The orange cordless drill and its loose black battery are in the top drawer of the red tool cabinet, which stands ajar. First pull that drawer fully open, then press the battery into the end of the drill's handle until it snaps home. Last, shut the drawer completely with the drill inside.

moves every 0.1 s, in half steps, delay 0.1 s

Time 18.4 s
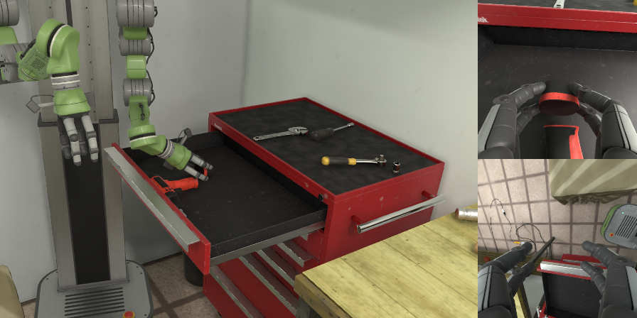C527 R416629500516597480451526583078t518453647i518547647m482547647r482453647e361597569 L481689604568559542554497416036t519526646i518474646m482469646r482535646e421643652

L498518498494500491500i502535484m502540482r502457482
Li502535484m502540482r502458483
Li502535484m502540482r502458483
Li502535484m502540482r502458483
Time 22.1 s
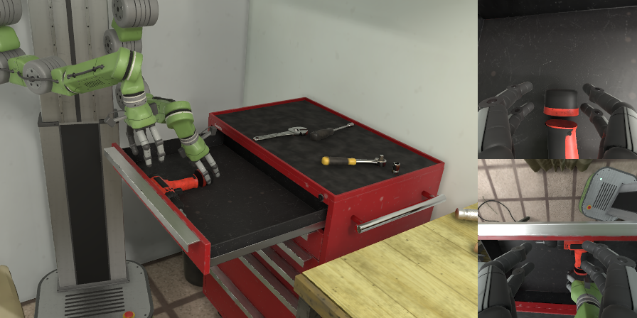C527 R447654555518598504447507585078t518453647i518547647m482547647r482453647e370612588 L483690605527589536555516418078t518547647i518453646m482453646r482548647e419642643

R542544580508500499500 L503496508481494530500
R541542578506500497500 L505498507478494528500
R539542577506498497500 L505500507478494526500
R533540567506498497500 L505502507476496524500
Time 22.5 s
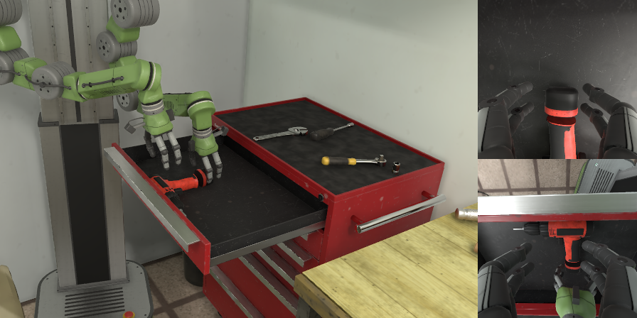C527 R456664572518598509447502585078t518453647i518547647m482547647r482453647e373617593 L484690605505597524555517418078t518547647i518453646m482453646r482548647e421640639

R525538553 L503504506473496523500
R519536541 L503506506473498519500
R516536538502500500500 L503506508470498517500
R514538536 L503508508472498515500
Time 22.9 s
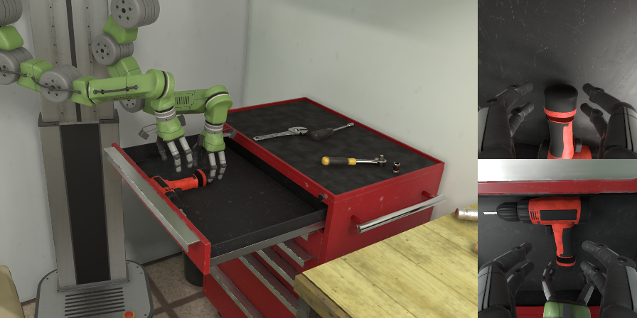C527 R463672584519598511446501584078t518453647i518547647m482547647r482453647e376620597 L485691606488599505554510417078t518547647i518453646m482453646r482548647e424640637

R516538534 L501508506475500510500
R513538532 L501504504483500505500
R513532528 L498500502
R507522519
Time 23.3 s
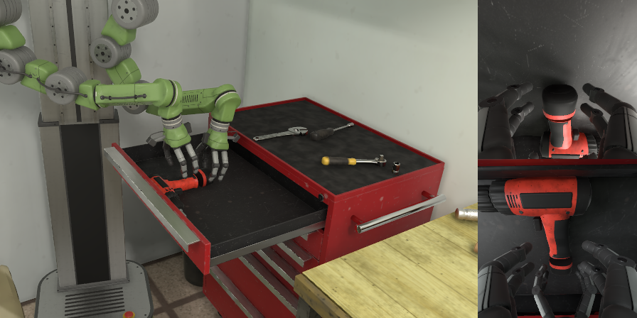C527 R467681591518598512446500584078t518453647i518547647m482547647r482453647e379622599 L486692606480597487554500416078t518547647i518453646m482453646r482548647e424641636

R502508510
hold
hold
R498500500 L498500502i500501500m500501500
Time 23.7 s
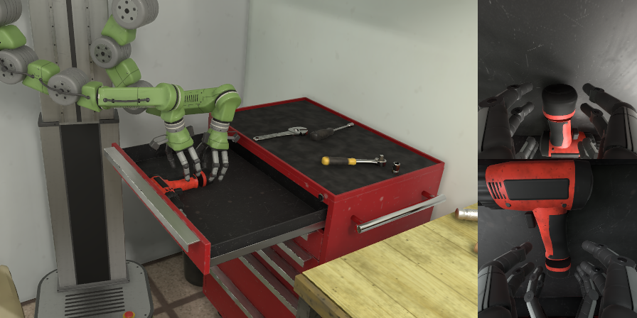C527 R468684594519597512446500584078t518453647i518547647m482547647r482453647e380623600 L485692606480597486555499416078t518547647i518453646m482453646r482548647e424641636

R498512500t500505500i500495500m500495500r500505500 L498506502500502500500t500496500i500505500m500505500r500495500
R498526500 L498512500
R498534500 Lt500496500i500505500m500505500r500495500
R498534502t500504500i500495500m500495500r500505500e502504500 Lt500496500i500505500m500505500r500495500
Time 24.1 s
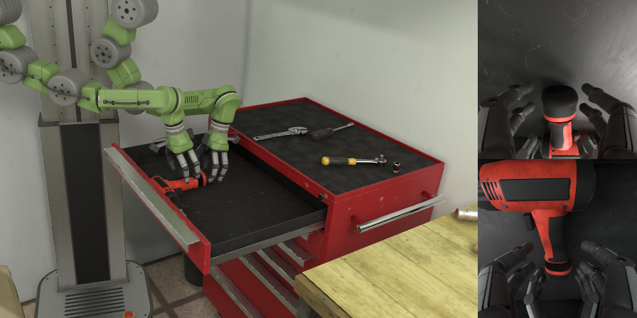C527 R468687593519598512446500584071t518457647i518544647m482544647r482456647e380624600 L485694606480597487554499416072t518544647i518456646m482456646r482545647e424642636

R498532502t500504500i500495500m500495500r500505500e502502500 Lt500496500i500505500m500505500r500495500
R498528502t500504500i500495500m500495500r500505500e502502500 Lt500495500i500505500m500505500r500495500
R496516501t500505500i500495500m500495500r500505500 Lt500495500i500505500m500505500r500495500
Rt500505500i500495500m500495500r500505500 Lt500495500i500505500m500505500r500500499
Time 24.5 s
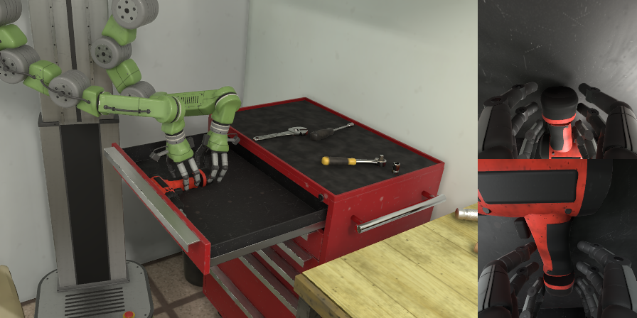C527 R468694594519597512446500584062t518461647i518539647m482539647r482461647e381624600 L485694606480597487554499416062t518540647i518461646m482461646r482540647e424642636

Rt500505500i500495500m500495500r500505500 L498500502t500495500i500505500m500505500r500501500
R498498502t500501500i500495500m500495500r500505500 Lt500495500i500505500m500505500
Ri500495500m500495500r500505500 Lt500495500i500505500m500505500
Ri500495500m500495500r500505500 Lt500495500i500505500m500499500
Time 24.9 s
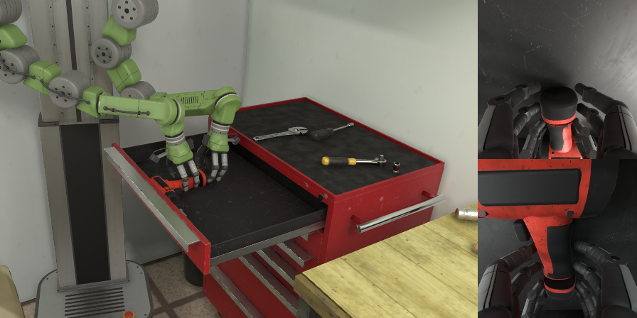C527 R468695593519597512446500584052t518465647i518534647m482534647r482466647e381625600 L486694606480597487554500416051t518534647i518467647m482466647r482540646e424642636

Ri500495500m500495500r500505500 Lt500495500i500505500m500499500
Ri500495500m500499500r500505500 Lt500495500i500505500
Ri500495500r500501500 Lt500495500i500505500
Ri500495500 Lt500495500i500505500
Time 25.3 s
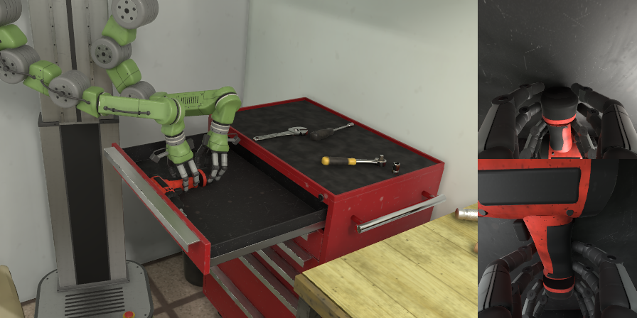C527 R468695594519597512446500584048t518464647i518528647m482531647r482470647e381625600 L486694606480597487554499416039t518528647i518472647m482466647r482541647e424642636

Ri500495500 Lt500495500i500505500
Rt500502499i500498499m500498499r500503499 Lt500495500i500505500
R496496501501500496500t500513497i500484494m500482495r500519495 Lt500495500i500505500
R496492501503500493500t500524493i500469486m500468488r500533487 Lt500495500i500505500
